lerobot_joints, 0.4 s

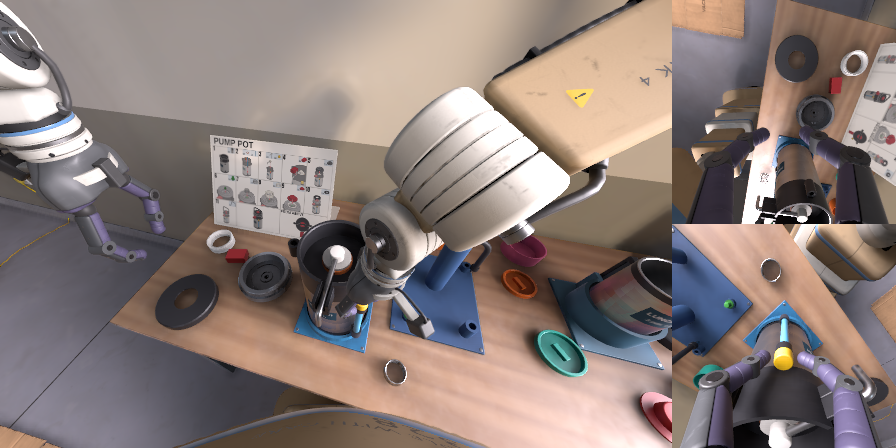R joints 124 0 -101 125 -64 13 96, 270 -46 213, 12 7 -99, -50 86 0, 31, tips 0 -24 146, 0 23 147. L joints 151 39 -124 120 -75 42 -17, 317 292 329, 0 0 -100, 100 0 0, 34, tips 0 26 146, 0 -25 147. Torso joints 484. Base. Camera 102 2 594, 68 0 -73, 1 -100 0
{"right_j1.pos": 123.7, "right_j2.pos": 0.2, "right_j3.pos": -100.6, "right_j4.pos": 124.5, "right_j5.pos": -63.7, "right_j6.pos": 12.7, "right_j7.pos": 95.7, "right_grip.pos": 24, "right_thumb_x.pos": 0.0, "right_thumb_y.pos": -23.7, "right_thumb_z.pos": 145.9, "right_index_x.pos": 0.0, "right_index_y.pos": 23.4, "right_index_z.pos": 146.9, "left_j1.pos": 151.3, "left_j2.pos": 38.7, "left_j3.pos": -124.2, "left_j4.pos": 120.4, "left_j5.pos": -74.6, "left_j6.pos": 41.8, "left_j7.pos": -16.6, "left_grip.pos": 27, "left_thumb_x.pos": 0.0, "left_thumb_y.pos": 26.0, "left_thumb_z.pos": 146.2, "left_index_x.pos": 0.0, "left_index_y.pos": -24.5, "left_index_z.pos": 146.9, "t1.pos": 484.2, "forward.pos": 0.0, "left.pos": 0.0, "turn_left.pos": 0.0}

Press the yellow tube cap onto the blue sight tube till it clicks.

{"right_j1.pos": 125.2, "right_j2.pos": 0.6, "right_j3.pos": -99.6, "right_j4.pos": 121.6, "right_j5.pos": -64.4, "right_j6.pos": 15.5, "right_j7.pos": 93.2, "right_grip.pos": 24, "right_thumb_x.pos": 0.0, "right_thumb_y.pos": -23.6, "right_thumb_z.pos": 146.0, "right_index_x.pos": 0.0, "right_index_y.pos": 23.3, "right_index_z.pos": 147.0, "left_j1.pos": 151.3, "left_j2.pos": 38.7, "left_j3.pos": -124.1, "left_j4.pos": 120.4, "left_j5.pos": -74.6, "left_j6.pos": 41.8, "left_j7.pos": -16.6, "left_grip.pos": 27, "left_thumb_x.pos": 0.0, "left_thumb_y.pos": 26.0, "left_thumb_z.pos": 146.3, "left_index_x.pos": 0.0, "left_index_y.pos": -24.4, "left_index_z.pos": 146.9, "t1.pos": 484.2, "forward.pos": 0.1, "left.pos": 0.1, "turn_left.pos": 0.0}
